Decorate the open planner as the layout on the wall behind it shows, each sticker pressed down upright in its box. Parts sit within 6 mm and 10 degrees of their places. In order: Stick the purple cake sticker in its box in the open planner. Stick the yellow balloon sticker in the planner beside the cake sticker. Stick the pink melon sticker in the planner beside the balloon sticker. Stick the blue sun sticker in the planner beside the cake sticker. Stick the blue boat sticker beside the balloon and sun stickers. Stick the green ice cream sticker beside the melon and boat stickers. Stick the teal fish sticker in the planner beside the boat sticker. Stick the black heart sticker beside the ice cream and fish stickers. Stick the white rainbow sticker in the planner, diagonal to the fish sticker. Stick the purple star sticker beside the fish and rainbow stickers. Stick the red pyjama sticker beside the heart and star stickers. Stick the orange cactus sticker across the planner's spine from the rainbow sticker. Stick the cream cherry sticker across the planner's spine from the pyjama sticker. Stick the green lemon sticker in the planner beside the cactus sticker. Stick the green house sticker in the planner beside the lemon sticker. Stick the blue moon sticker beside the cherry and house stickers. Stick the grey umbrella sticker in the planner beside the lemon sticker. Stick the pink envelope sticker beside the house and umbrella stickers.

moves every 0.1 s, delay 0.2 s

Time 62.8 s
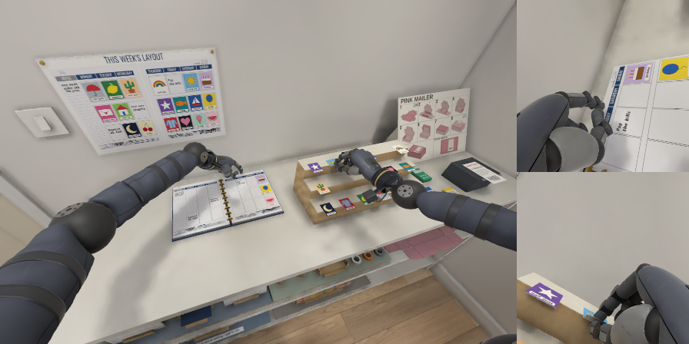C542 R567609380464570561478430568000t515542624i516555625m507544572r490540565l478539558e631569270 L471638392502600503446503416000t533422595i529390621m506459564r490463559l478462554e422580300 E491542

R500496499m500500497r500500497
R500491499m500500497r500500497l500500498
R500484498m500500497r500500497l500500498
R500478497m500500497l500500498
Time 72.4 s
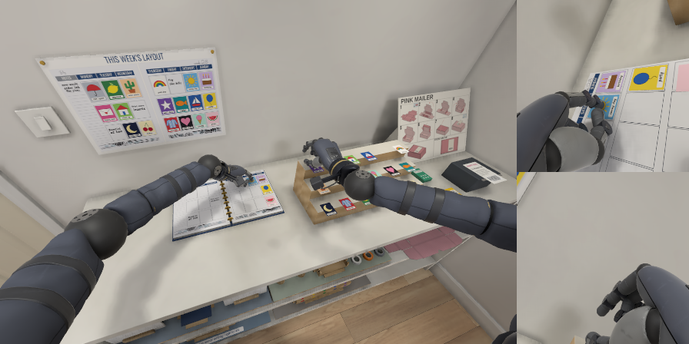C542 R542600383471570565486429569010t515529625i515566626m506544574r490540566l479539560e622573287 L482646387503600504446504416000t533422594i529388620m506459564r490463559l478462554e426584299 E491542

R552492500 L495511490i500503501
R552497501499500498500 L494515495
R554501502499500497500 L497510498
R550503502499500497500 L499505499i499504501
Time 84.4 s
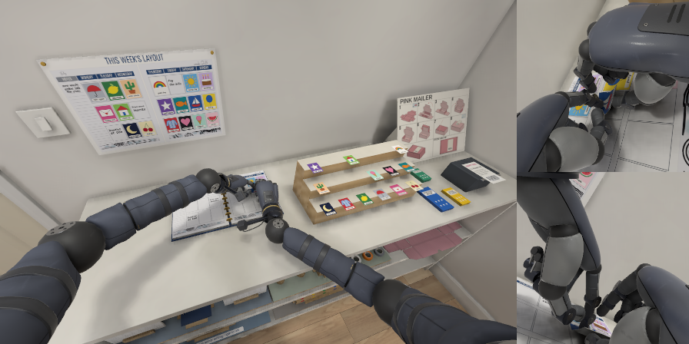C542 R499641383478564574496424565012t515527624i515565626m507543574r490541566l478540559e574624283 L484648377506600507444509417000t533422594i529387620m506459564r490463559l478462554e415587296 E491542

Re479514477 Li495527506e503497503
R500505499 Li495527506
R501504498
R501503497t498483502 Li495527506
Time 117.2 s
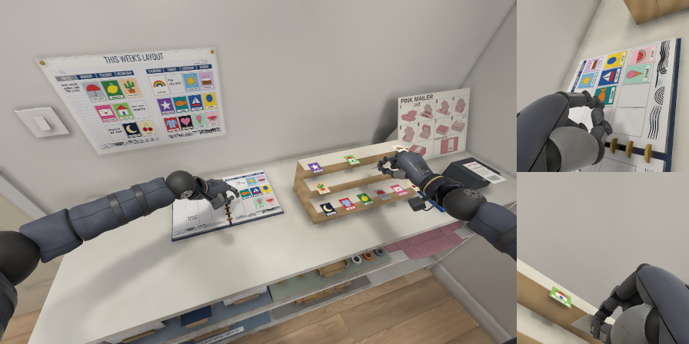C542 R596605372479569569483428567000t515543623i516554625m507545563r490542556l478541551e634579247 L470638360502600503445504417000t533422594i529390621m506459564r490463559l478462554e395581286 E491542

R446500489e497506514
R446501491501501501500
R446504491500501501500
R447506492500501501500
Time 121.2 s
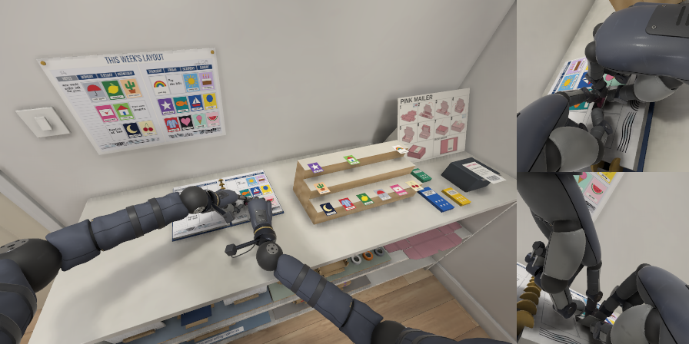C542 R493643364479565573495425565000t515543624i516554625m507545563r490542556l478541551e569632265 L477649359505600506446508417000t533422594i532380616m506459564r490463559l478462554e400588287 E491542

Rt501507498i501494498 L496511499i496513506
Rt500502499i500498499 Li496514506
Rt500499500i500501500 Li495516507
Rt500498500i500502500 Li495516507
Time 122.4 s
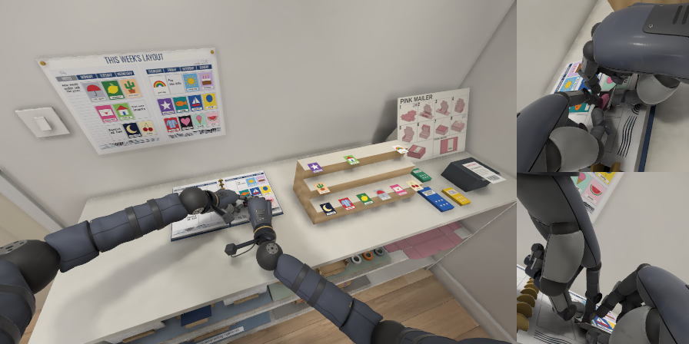C542 R493642365479564574496424565005t516533623i515563625m507543567r490541560l478540555e569632265 L478648359506600507445509417000t533422594i530384618m506459564r490463559l478462554e399588286 E491542

R500500498t498490502m500500502r500499503l500500502 Li494524508
R501500497t498490502r500500502l500500502 Li494526508
R501499495t498491502m499500502r500500502 Li494527507
R502499491r500500501 Li494528507
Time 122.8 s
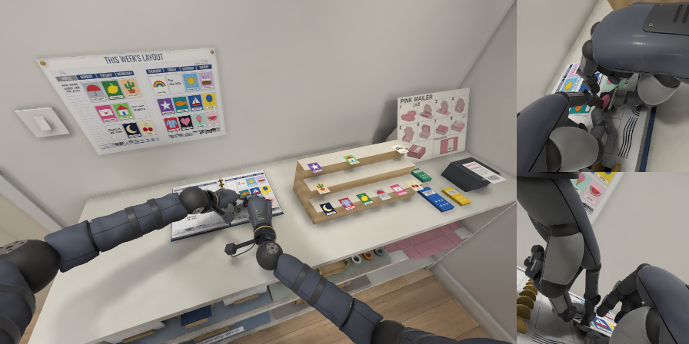C542 R493641364479564574496424565009t516529623i515564625m507543572r490540565l478540558e569632265 L478648359507600507445510417000t533422594i530385620m506459564r490463559l478462554e399588286 E491542

R503498488t497493501l501500501 Li494528506
R503498489 Li494528506
R504495491t498497501l500499501 L494513498i495529506
R510489491t499500501e515497497 L498506501
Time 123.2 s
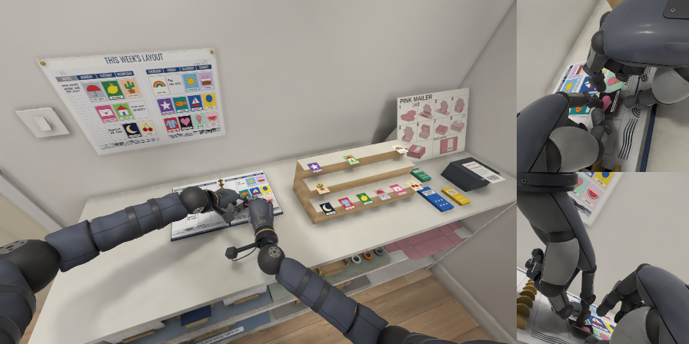C542 R494640361479565573496424565015t514524625i516565626m506543574r490540566l479540559e571632263 L478648359507599508445510417000t533422594i528387620m506459564r490463559l478462554e399588286 E491542

R518482493499499499500t501505500 L504497504
R530477497t502507499 L505491502i496525505
R540473500499499499500 L504489497i498521502
R545472502499499498500e546479505 L503494493
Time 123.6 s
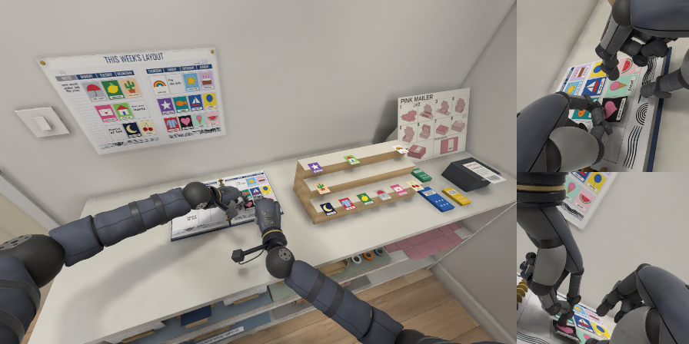C542 R500634356479565573494425566014t514525625i516565626m506543574r490540566l478539560e578631261 L480645360505600506446507416000t533422594i525404625m506459564r490463559l478462554e401586288 E491542

R546474505499499498500e548474506 L503501490i502492499
R547476507499499499500e546470504 L499511491i504482498
R548478509499499499500e545467501 L495517494i504481497
R548480510499499499500e544463500 L495516496i503485497
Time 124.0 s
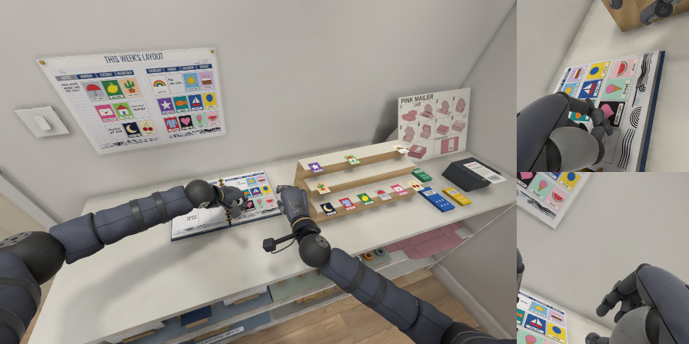C542 R520623358479567571492426567010t515529625i516565626m506543574r490540566l478539560e596623262 L481644357502600503446504416000t533422595i525412626m506459564r490463559l478462554e402585288 E491542

R549482512499499499500 L497512498i502491498
R550483514499499499500 L503503501i502492497
R550484514499499499500 L507494501i502491497
R550485513499499499500 L508492496i501491497
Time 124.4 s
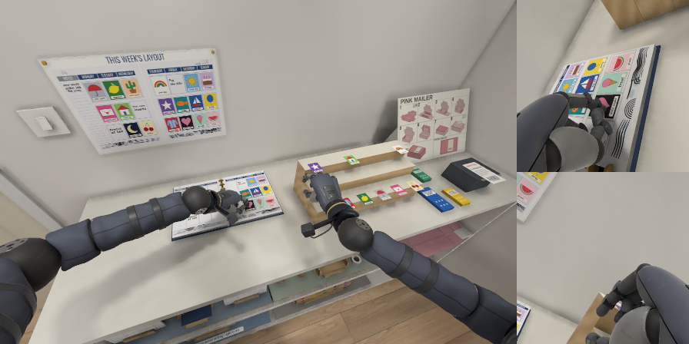C542 R541614362479568570489427568010t515529625i516565626m506543574r490540566l478539560e616607263 L480646356504600505446506416000t533422594i528394623m506459564r490463559l478462554e400587287 E491542

R549485512499499498500e526454492 L505496490i500497499
R549486513e522456492 L499506489i499503501
R550488515499500499500 L495514493
R550491516499499499500 L496513497
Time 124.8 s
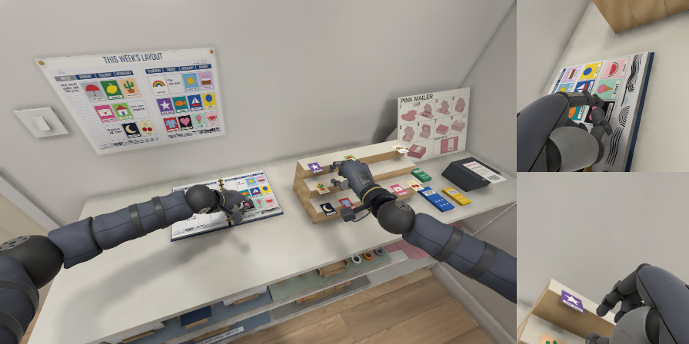C542 R562607367479570569487428569010t515529625i516565626m506543574r490540566l478539560e629588259 L482645353502600503446504416000t533422594i529386620m506459564r490463559l478462554e401587287 E491542

R550491516499499499500 L498506499i500503501
R551493516499499498500 L501499501
R551494517 L504491503
R550495518499500499500 L501486506i499505502
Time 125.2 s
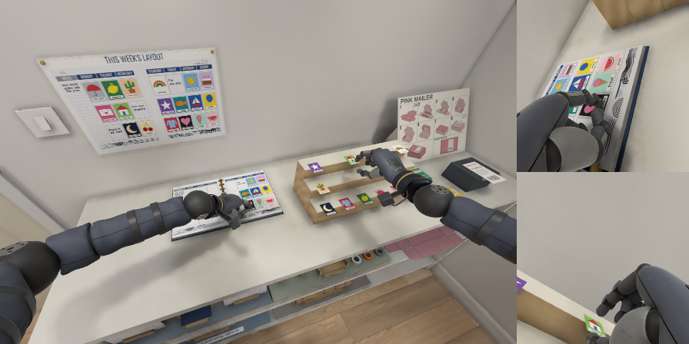C542 R584603374479571567485430569010t515529625i516565626m506543574r490540566l478539560e634574256 L481647352503600504446505416000t533422594i529386619m506459564r490463559l478462554e400588286 E491542

R550495518499500499500 L494484510
R550496518500499498500 L483485518500502500500i500500501
R549498519499499498500 L475485526500503500500i500499500e494481505
R549500520e495506520 L469489532
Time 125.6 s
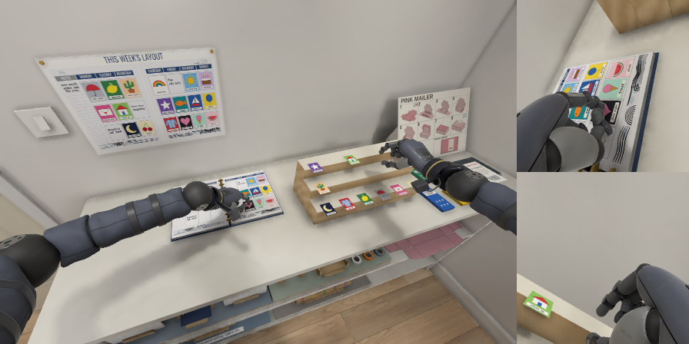C542 R606600381479572566483431570010t515529625i516565626m506543574r490540566l478539560e635571256 L480641355502600503446504416000t533422594i528391622m506459564r490463559l478462554e400586287 E491542

R550502521499499499500e491513523 L467493535500502500500
R546506521499499498500e487518529 L466497536500503500500
R540506521499499498500 L466499536500503500500
R527507517 L467502534500502500500
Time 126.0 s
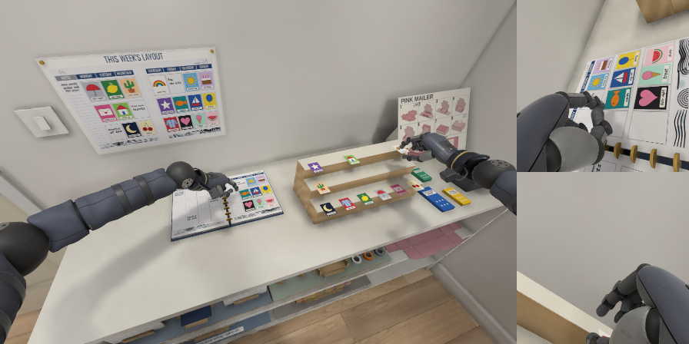C542 R627601390479574565480432571010t515529625i516565626m506543574r490540566l478539560e633573263 L466637369502600503442504418000t533422594i529390622m506459564r490463559l478462554e398579289 E491542

R515506511500500499500 L469503532500502500500
R506504505500500499500 L477503524
L485502515
L492501507501501501500
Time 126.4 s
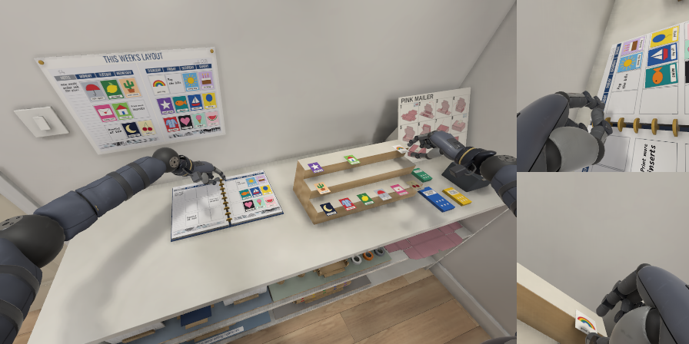C542 R637604396480574564478433571010t515529625i516565626m506543574r490540566l478539560e627579275 L453638383503600502440503420000t533422594i529390622m506459564r490463559l478462554e403578292 E491542

hold
R500499500
hold
R500501501
R498508505502502498500
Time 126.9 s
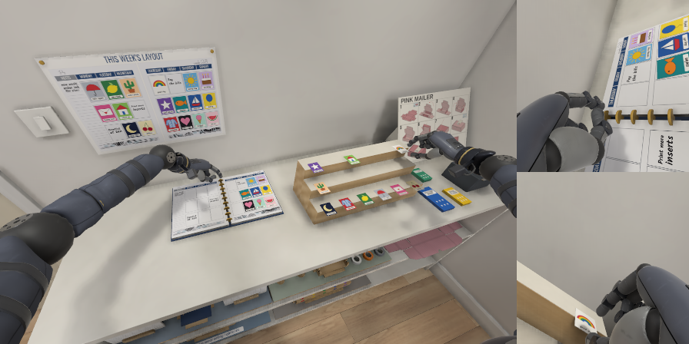C542 R637604396480575564478433571010t515529625i516565626m506543574r490540566l478539560e626579277 L450638386502600503439503421000t533422594i529390622m506459564r490463559l478462554e406579294 E491542

R497515510504504497500
R495515512505504496500
R495509512505504496500t500504500i500496500
R496504508503503498500t500505500i500495500
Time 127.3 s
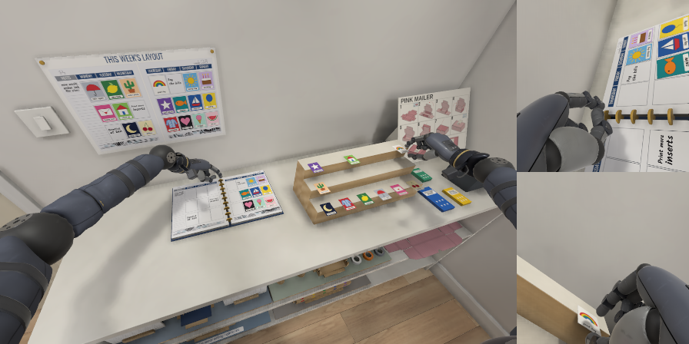C542 R637606398483574565478432570010t515529625i516565626m506543574r490540566l478539560e624582278 L450638386502600503439503421000t533422594i529390622m506459564r490463559l478462554e406579294 E491542

R498502504t500505500i500495500
Rt500505500i500494500
R500500499t500505500i500494500
R501499498t500505500i501494500
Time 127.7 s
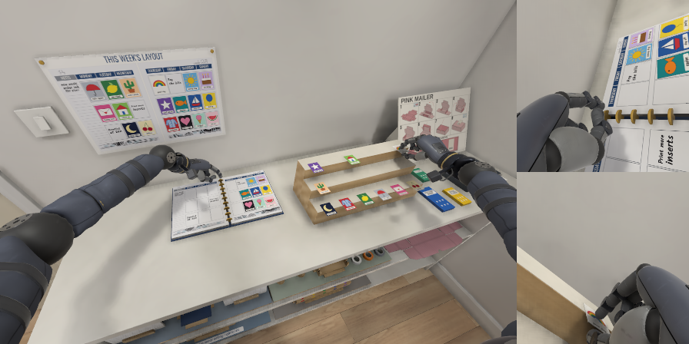C542 R635610402489571570478429568004t515533625i516560626m506543574r490540566l478539560e622585280 L450638386502600503439503421000t533422594i529390622m506459564r490463559l478462554e406579293 E491542

R501499497t500505500i500499500
R501499497t500505500
R501499498t500502499i501495499
R500497499t501505498i502490497m500500499r500500498l501501499
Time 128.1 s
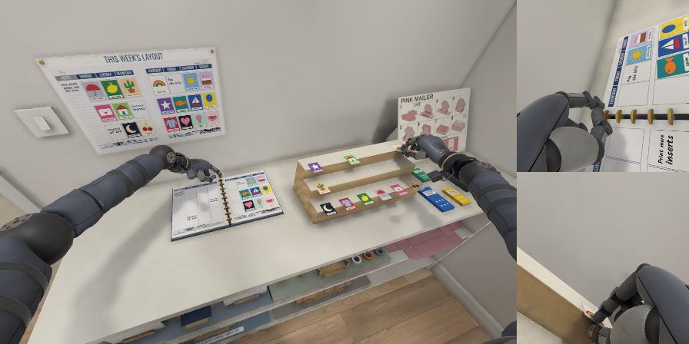C542 R636610402489570570479429568000t515539625i516556626m506543574r490540566l478539560e622585279 L450638386502600503439503421000t533422594i529390622m506459564r490463559l478462554e406579294 E491542

R500497499t501507497i502488496m501500497r500500497l501500497
Rt501509497i502488496r500500497l501500497
Rt501510496m500500497r500500497l501500497
Rt501511496i502488496m500500497r500500497l501500497
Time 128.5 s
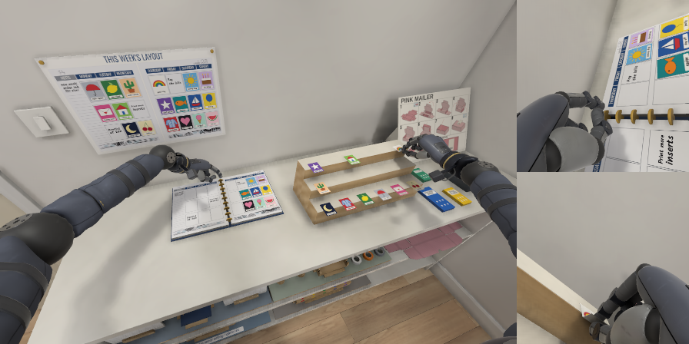C542 R636609401489571570478429568000t515541624i517553626m506543573r490540565l479539559e623585278 L450638386502600503439503421000t533422594i529390622m506459564r490463559l478462554e406579293 E491542

Rm500500497r500500497
R500499500m500500497r500500497l500500498
R500495499m500500497r500500497l500500498
R500489499i501489496m500500497l500501498
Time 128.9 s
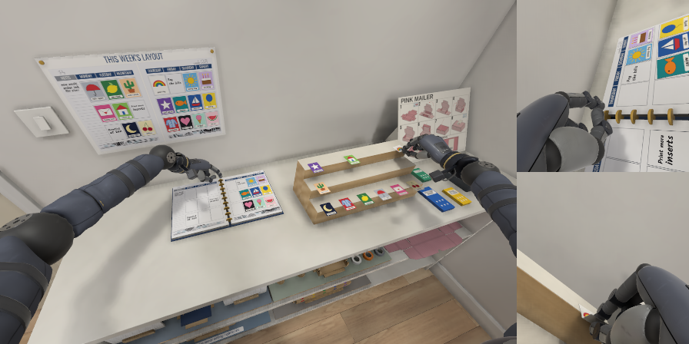C542 R636609401489571570478429568000t515541624i517552626m506543569r490540561l480539555e623585278 L450638386502600503439503421000t533422594i529390622m506459564r490463559l478462554e406579293 E491542

R500482498
R499477497m500501498r499501498l500501499
R493479496500501500500
R483483496501501501500
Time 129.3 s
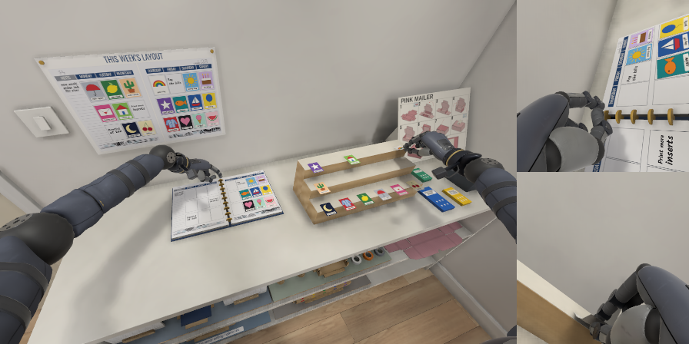C542 R636605401489570570479429568000t515541624i517552626m506543565r491540558l479540553e625582277 L450638386502600503439503421000t533422594i529390622m506459564r490463559l478462554e406579293 E491542

R468487496501501501500m500501499r500502499l500501499
R455490495501501501500
R448493495501501501500
R446495496501501501500
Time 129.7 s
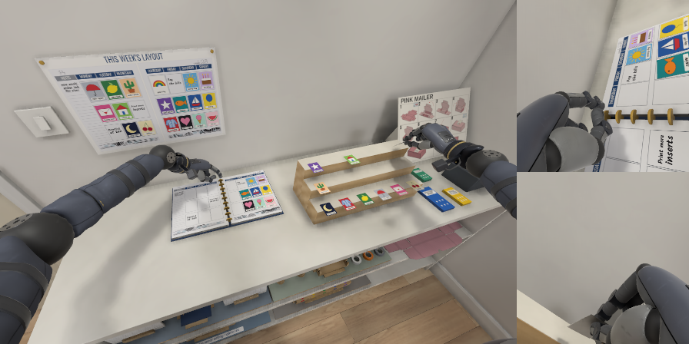C542 R629597399489570571480429567000t515541624i517552626m506545564r490541557l478541552e629577272 L450638386502600503439503421000t533422594i529390622m506459564r490463559l478462554e406579294 E491542

R446496497 L500500500
R447499497501501502500
R447501497
R446504496500501501500
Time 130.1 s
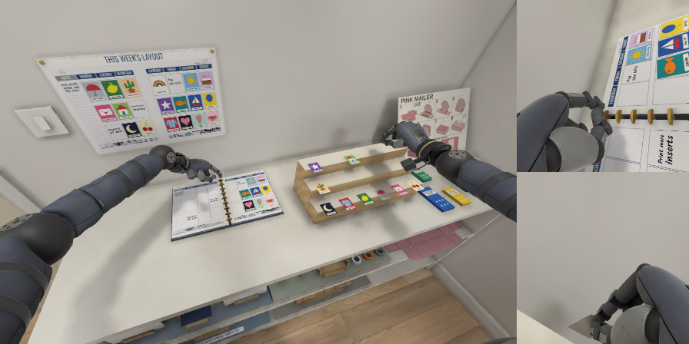C542 R606595397489569572482428567000t515541624i517552626m506545563r490542556l478541551e632569270 L450638386502600503439503421000t533422594i529390622m506459564r490463559l478462554e406579294 E491542

R447504496
R447505497500501501500
R446506497
R446507497
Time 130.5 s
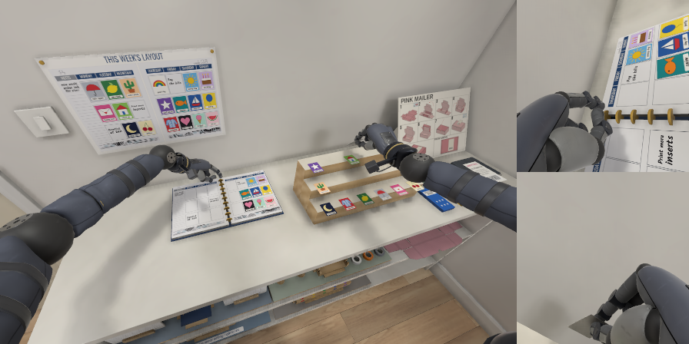C542 R583596396489568572485427566000t515541624i517552626m506545563r490542556l478541551e630568275 L450638386502600503439503421000t533422594i529390622m506459564r490463559l478462554e406579294 E491542

R447508497501500501500
R447509497501501501500e479519524
R448511498501501501500e475519525
R448511498501501501500e472521524
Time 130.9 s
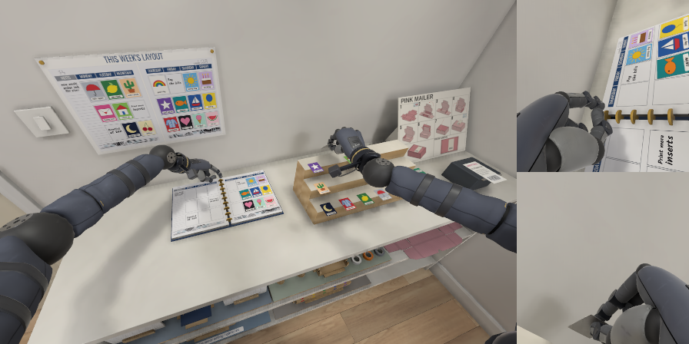C542 R560599395489568573486426566000t515541624i517552626m506545563r490542556l478541551e623576284 L450638386502600503439503421000t533422594i529390622m506459564r490463559l478462554e406579294 E491542

R448513497500501501500e469523523
R448514497500501501500e466523522
R449515497501501501500e464523520
R449516497e461523518
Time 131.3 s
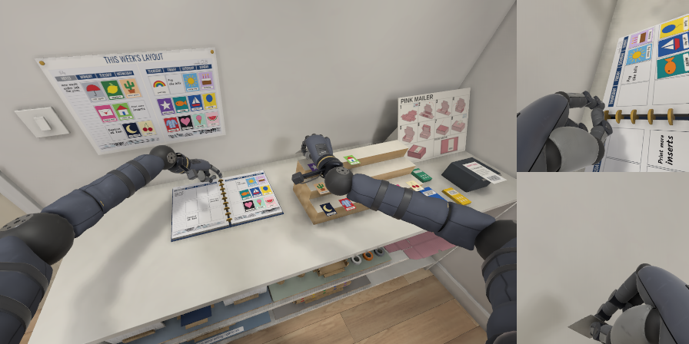C542 R537604394489567574488426566000t515541624i517552626m506545563r490542556l478541551e611585295 L450638386502600503439503421000t533422594i529390622m506459564r490463559l478462554e406579294 E491542

R449517498500501501500e459522516
R450518498500501501500e457521513
R451520497501501501500e456520510
R451522497501501501500e455519507
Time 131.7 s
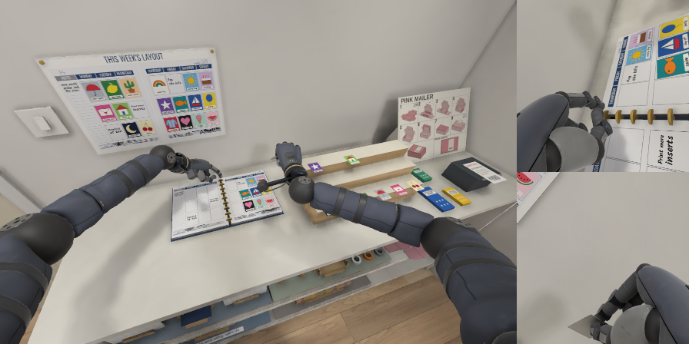C542 R515611393490566574490425566000t515541624i517552626m506545563r490542556l478541551e594594303 L450638386502600503439503421000t533422594i529390622m506459564r490463559l478462554e406579294 E491542

R452524498501501501500e454517505
R453525498501501501500e453515503
R455527498501501501500e453513500
R458529498500501501500e454508499
